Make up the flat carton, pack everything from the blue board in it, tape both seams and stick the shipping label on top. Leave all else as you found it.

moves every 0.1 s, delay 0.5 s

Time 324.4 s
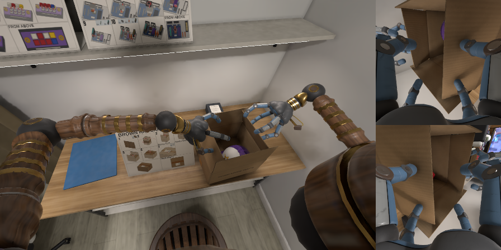C552 R588649364425564482439445558129t500426679i575500679m500574679r426500678e655614274 L537649351575564519473554421130t500574679i575500679m500425679r425499679e381598322

R499526499503500493500t500497500 L499532499497500509500t500503501r497502501e520501507
R501518499502500495500t500496500 L496524498498500507500t500504501r496502501e515500505
R502509499501500497500t500495500r497499500 L495514498499500505500t500505501
Rr497498500 L496505498500500502500t500506500r496502500
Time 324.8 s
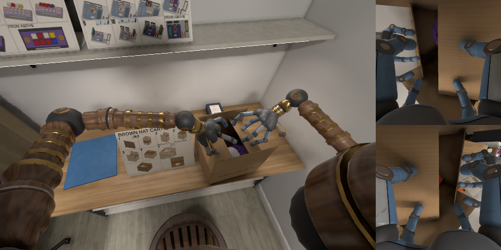C552 R578662362435574484432453556128t500427679i575500679m500574679r427501678e654617274 L547662354565574516466547419129t500573678i575500679m500425679r427498679e398597331

Rt500494500
Rr497498500 Lt500506500r496502500
R501499499501499500500t500492500i502500500m500502500r495498500 L497500498t500506500r496502499
R503490500505496499500t500486500i507500500m500508500r489498499 L495491498503504502500
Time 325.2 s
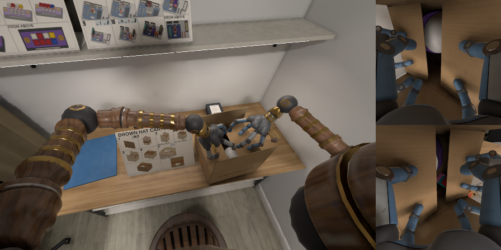C552 R577673362443581486427459555127t500428679i575500679m500574679r426501679e653619273 L547675354554583513460539417127t500572679i575500679m500425679r427500679e407597334

R507478500510493498500t500479499i513500500m500513500r482499499 L493479497505508505500t500506500
R510463501515488497500t500475498i516500500m500516500r484501499e511481496 L490465497507512508500r501499500e504457512
R511453501519483496500t500475498i513500500m500513500r490501500e513475497 L489454496509516510500r503498500e506444513
R510449503522480495500t500490499i508500500m500508500e512474498 L489447494510519511500t500499500e508438511
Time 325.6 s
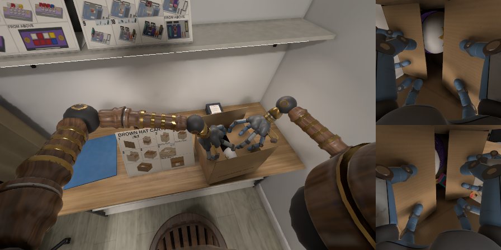C552 R577674362444582486427459554128t500427678i575500679m500574679r426500679e653619273 L547676354553584513460538417128t500573679i575500679m500425679r426500679e408597334

R507451505522479493500t500505501e511476501 L490445491510521513500t500496500e511438508
R498460509521479492500t500510502e507479509 L494451484510523514500e519443506
R489471514520478491500t500508501 L500462475509525515500e528451505
R479483520520478490500 L509477464508526515500t500499500e540461505
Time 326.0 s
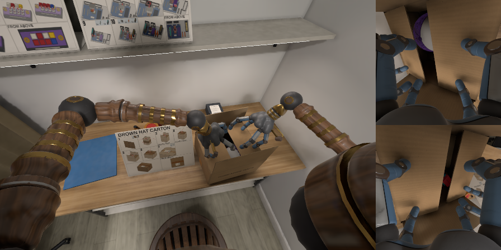C552 R580665362448585492420455540161t500406678i587500679m500587679r409499679e656614271 L544668353549586513448541425133t500578679i575500679m500425679r422502679e408586337

R472492524519478489500 L516489456507526515500e549471505
R469496525518478488500 L519497450506527516500e558477503
R468496525518478486500 L520499448505527516500e561483501
R467497524517478485500 L521501446504526515500e563489498
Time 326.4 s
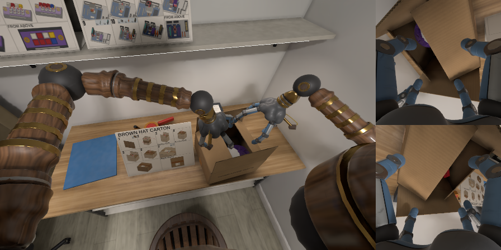C552 R582645366458591506409458498173t500402678i594500679m500594679r405499679e660603272 L540645349537592514421539452131t500576679i575500679m500425679r425500679e412560341

R467496525516478485500 L521501447503526514500e564491494
R468497524514480485500 L520501451501525514500e562496491
R471497522513482485500 L518501455500523513500e556498489
R478497517510485488500 L513500465500518509500
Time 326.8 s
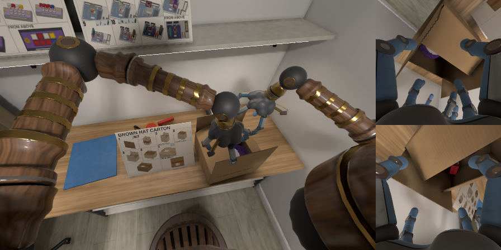C552 R572640377470593520412481456169t500405678i595500679m500594679r405499679e659597285 L546640331521597514403522492130t500575679i575500679m500425679r425500679e432545342

R484498511507490492500 L509500475500512506500
R491499505504495496500 L504500486499506503500
hold
L499499499500500500500
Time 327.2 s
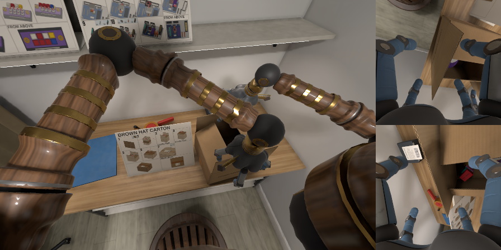C552 R559639389483593533431513428169t500405678i595500679m500594679r405499679e653589304 L554640309504599514405500532130t500575679i575500679m500425679r425500679e460541339

hold
R499501499 L500500498
R498511503 L500503499
R497521507 L501506501
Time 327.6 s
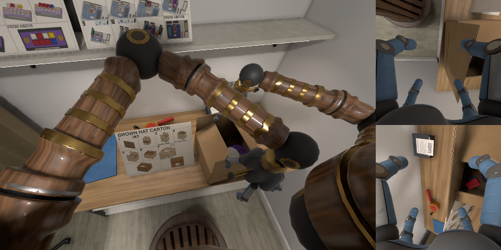C552 R552638395489591541447530420169t500405678i595500679m500594679r405499679e648584314 L558641298497599514414490551130t500575679i575500679m500425679r425500679e473541335

R496528509 L501507502
R495530509 L501508502
R496528506 L501510502
R498524503 L502511502
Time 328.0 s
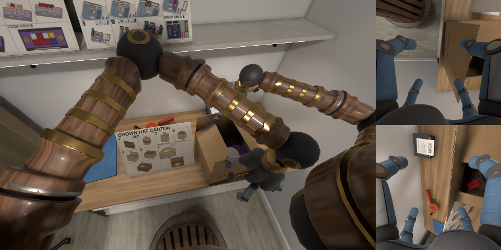C552 R552639396489591541447530420169t500405678i595500679m500594679r405499679e648584313 L559641298496599513414490551130t500575679i575500679m500425679r425500679e473541335

R499522500 L502512502e503505500
R499523499 L502512502e503506500
R499523500i500501500 L502509502
R499524500 L501508502
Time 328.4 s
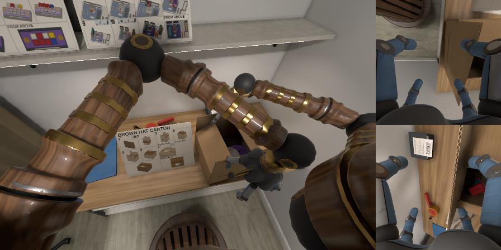C552 R551652400489591541447529420169t500405678i595500679m500594679r405499679e646591315 L559645299496599513414490551130t500575679i575500679m500425679r425500679e474543335

R499522499m500501500 L501507502
R499519499 L501506501
R499511499
Ri501500500 L499500499
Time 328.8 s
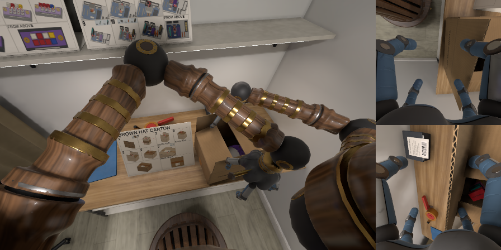C552 R551663401489591541447529420169t500405678i595499679m500594679r405499679e644597314 L561650300496599513414490551130t500575679i575500679m500425679r425500679e475546336

hold
Ri502500500m500502500
R500500497 L499499500
R503500488 L498498507
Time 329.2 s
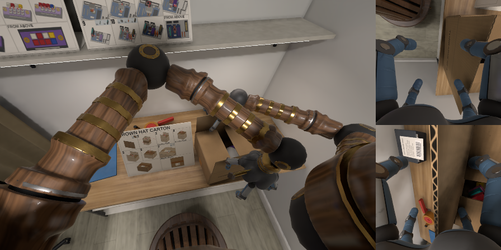C552 R550672401489591540447529420169t500406678i594500679m500594679r405499679e643602313 L562653302496599513414490551130t500575679i575500679m500425679r425500679e476549336

R506500476 L496497515500499500500
R508500466i503501499 L493500525e484498505
R509500462m502503499 L490505532
R508500468i503502499 L489513534
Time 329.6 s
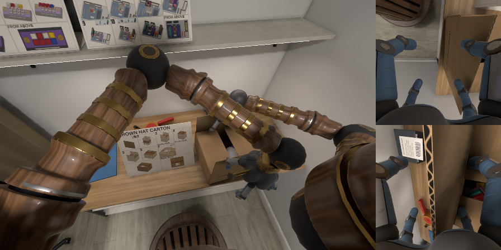C552 R551672401489591540447529420169t500405678i594500679m500594679r405499679e643603313 L562653302497599513414490551130t500575679i575500679m500425679r425500679e476549336

R504500479m503503499r500501500 L489523533
R500500494t500500501i503502500 L492534525e493520504
R497501508500499500500i503502500 L495540514t500503500r498501501e500523502
R493501522m501501500 L498540503t500503500e503526501
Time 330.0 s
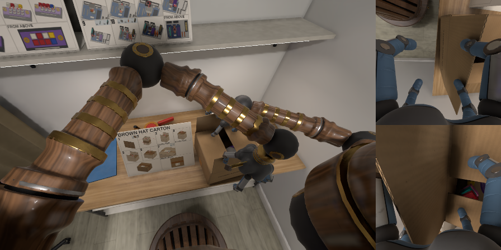C552 R553672390489591541447530421169t500405678i594499679m499594679r405499679e647604306 L560653310496599513414490550130t500575679i575500679m500425679r426499679e472549337

R490501532 L499537498e505525500
R490502532i499500500m499498501 L499530496t500500501e506520499
R492500527i498500500 L498523497t500499500e504515499
R495499514i497499501m499497502 L499513497
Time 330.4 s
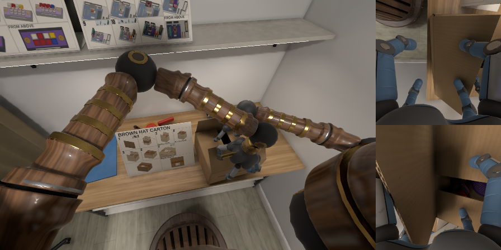C552 R555672385489591540447529420172t500405679i596501678m501597678r405500679e650604300 L557664323496599514414490550129t500574679i575500679m500425679r426499678e466554340

R498498504i496499501m499497501 Lr504497500
Rm499497501 Lt500497500i496500500m500504500
Rm499497500 Lt500494500i491500500m500509499r509498500
Ri497500501m499497500
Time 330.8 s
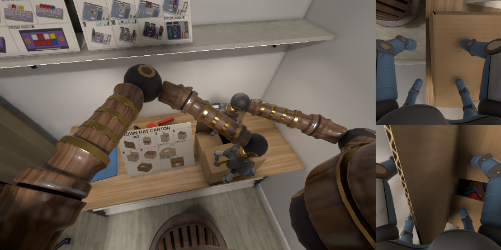C552 R552672397489591539448528420173t500405679i598501678m501598678r405500679e645603309 L557678323497599515414490550131t500576679i575500679m500425679r422503679e469563339

R501493494 Lt500496500i497500500m500503500
R504484486501500500500i497500501 Lt500499500i502500500m500498500
R507477478500500500500m501500500 Li504500500m500496500r505499500
R508473473499501500500i501500500m501501500 Lt500501500i504500500r504499500
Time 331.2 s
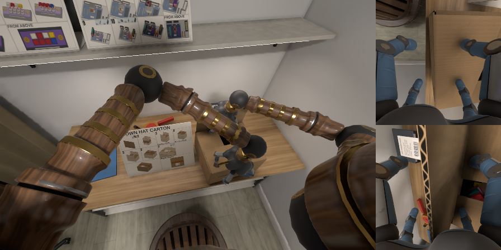C552 R551672399489591540448529420171t500405679i596500678m500596679r405500679e644602312 L557679323497599515414490549128t500575679i573500679m500427679r422502679e469564339

R508475468498501499500 Li503500500m500497500
R508479464497500499500 Lt500501500r503498500
R509489461494499499500m500501500 Lt500501500i502500500m500498500
R510499460493499498500
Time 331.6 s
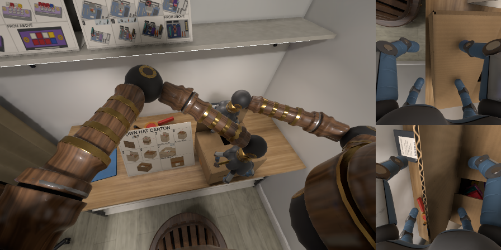C552 R553667395489591540448529420169t500405679i593500679m499593679r405500679e646601309 L557679323497599515414490549121t500572679i568500679m500431679r424501679e469564339

R509508461491500497500
R509515463488501497500t500501500e504494494 Li501500500
R508523468486500497500t500502500 L499498495t500501500m500499500
R507528473485500496500r503501501 L501492491r503498500
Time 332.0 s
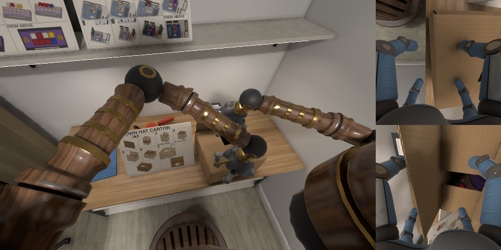C552 R556658381490592538447527419169t500405679i594500679m500594679r405500679e652596303 L557679323497599515414490550125t500572679i572500679m500428679r424502678e469564339

R504527481486500496500t500504500 L504484481
R501521490488500497500r504501501 L507479470
R500518497490500497500t500504501 L509478464e516489495
R498518501492500498500r504501502 L509479463t500501500i502500500m500498500r499500500e518489494
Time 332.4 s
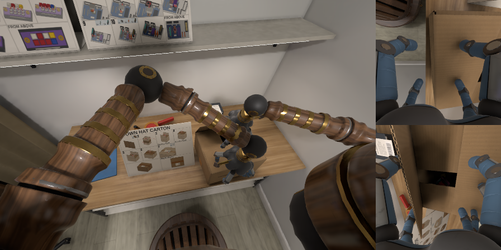C552 R561663365494597525449518416173t500403679i594500679m500595679r403499678e655593297 L557680323497599515414490550126t500573679i573500679m500428678r424501678e469565339

R498516503494500498500r505501502 L508483468e517493494
R498514504496500499500i500501500r504500501 L506488474e514496495
R498510503t500499500i500501500 L503493484
R498505502499501499500t500498500r501497500
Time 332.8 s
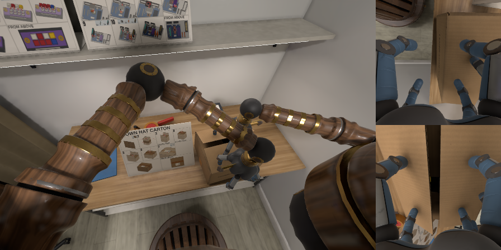C552 R562672358498600508449506414170t500405678i595499679m500595679r403500678e654594300 L559672314497599514414490550127t500573679i573500679m500427678r426500678e471562339

R499504501i498500500r500497500
Ri497500500r499496500
R500503500t500501500i496500501m500499500r502496500 L499499499
R500495500500504499500t500507500i491500501m500493500r507497500 L493493497
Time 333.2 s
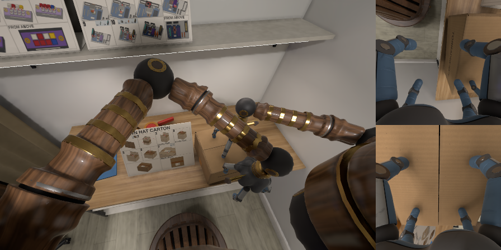C552 R562678359499600501450500414168t500407679i596500679m500595679r407503679e651596305 L562666302497599514414490550129t500574679i575500679m500425678r425500678e478558336

R500483500501509499500t500511500i486500501m500488500r512499500 L484486495
R499468500502514499500i487500500m499488500r512500500 L472478493
R498455499503519499500t500507500i488500500m499487500r512500500 L462473492499500500500e468477507
R498446499504522500500t500505500i488500500m499487500r512500500 L453476498496501499500e453481509
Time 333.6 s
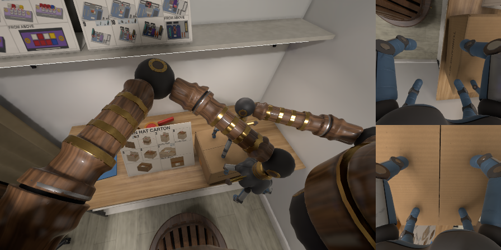C552 R562678359499600500449500414170t500406679i597500678m500595679r408501679e650596306 L562666301496599513414490550129t500574679i575500679m500425678r425500678e479558336

R499443499504524500500t500505500i487500500m499487500r512500500 L446484506493501499500e436491511
R504452504504529500500t500506500i488500500m499487500r512500500 L442492513491500499500e428497508
R511465510504534501500t500508500i488500500m500487500r512500500 L442497517490501499500e422502504
R518480515505536502500t500509500i488500500m500488500r512500500 L442499518490501499500e421505498
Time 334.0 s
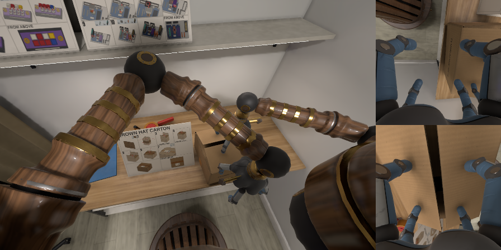C552 R562668359500600502437502423150t500416679i584500679m501585678r419500679e651594305 L553658299497599513414490550129t500574679i575500679m500425678r425500678e472554337

R522492517506537503500t500510500i488500500m500488500r512500500 L443500518490501499500e422505492
R524498517507537504500t500511500i488500500m500488500r512500500 L443500517489501499500e424506486
R524499517507536504500t500512500i488500500m500489500r512500500 L443499517489500499500e427506481
R523499517507536504500t500512500i488500500m500489500r512500500 L442499517490500499500e430507476
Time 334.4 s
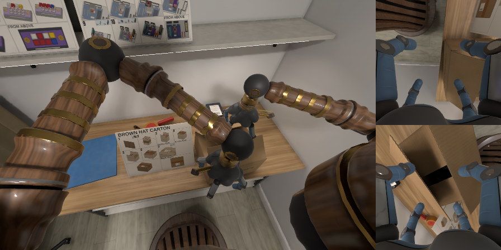C552 R564646361502600509411506455127t500423679i569500679m500569678r434500679e653587306 L530652303499600503414498552129t500574679i575500679m500425678r425500678e446547342

R522499518508536505500t500513500i488500500m500489500r512500500 L442500517490501499500e436508473
R522500517508536506500t500513500i488500500m500489500r505500500 L443500517490501499500e442509471
R523499517508535507500t500513500i495500500m500490500r506500500 L443500518490501499500e451508471
R522499517508535508500t500513500i495500500m500496500 L443500518490501499500e457508471
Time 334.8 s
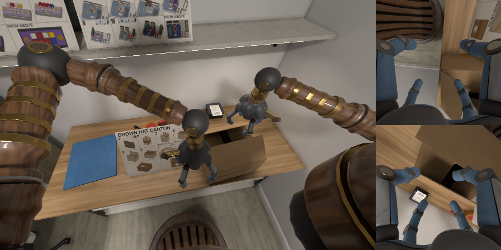C552 R574642369504599516401502510099t500436679i554500679m500554679r449500679e656589299 L505652311502599487415508553129t500574679i575500679m500425678r425500678e411548339

R521499516508535508500t500506500m500496500 L443500517491501499500e462509471
R521500515509535508500t500503499i497500499m500497499r504500499 L443500517491501499500e469508474
R520499515509535509500t500511496i484500494m500483494r516500494 L442500518490501498500e474506476
R520499515509534511500t500502500i499500500m500499500r499500500 L442500518490501498500e480506480
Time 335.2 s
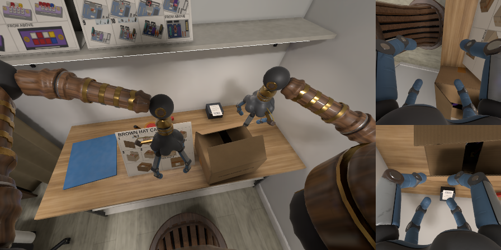C552 R585642377506597524422490561069t500453679i540500679m500541679r460500679e657596293 L480651319505596472417519552129t500574679i575500679m500425678r425500678e382551327

R520500515509534511500i504500502m500504502r496500502 L443500517490501499500e485509484
R520500515510534511500r492500503 L444499517490501499500e489507488
R520500515510533512500 L443500517490501499500e493509493
R519499514509531513500i501500500 L445500517491501499500e496508496
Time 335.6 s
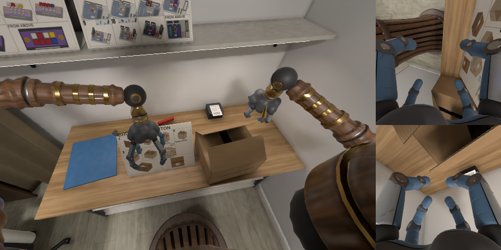C552 R595643385509594532467472590054t500462679i536500678m500536678r465500678e655607288 L456651327507591458418529549129t500574679i575500679m500425678r425500678e363556313

R517499512509529512500 L450501515492501499500e500506500
R514500510508523509500 L460501512493501500500
R510498508506517507500 L471499509495501501500
R506499504503509504500 L484500504
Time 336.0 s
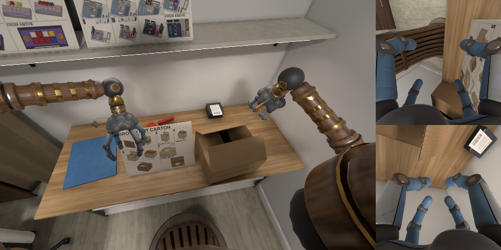C552 R605642393510591540523459588052t500464679i536500679m500536679r464500679e651618285 L431650335510583445420540545129t500574679i575500679m500425678r425500678e354558304

R502500500501503501500
R500499498 L500499499500501501500
hold
hold
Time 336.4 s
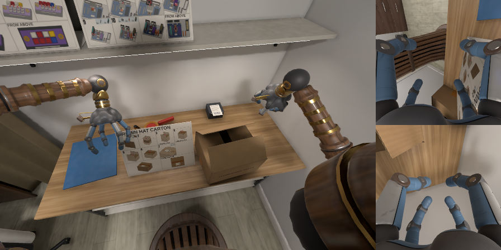C552 R613642398512588546561457566053t500464679i536500679m500536679r464500679e645627283 L411650341513575435422548540129t500574679i575500679m500425678r425500678e352561302

hold
hold
R498499499 L500500499
L500500499
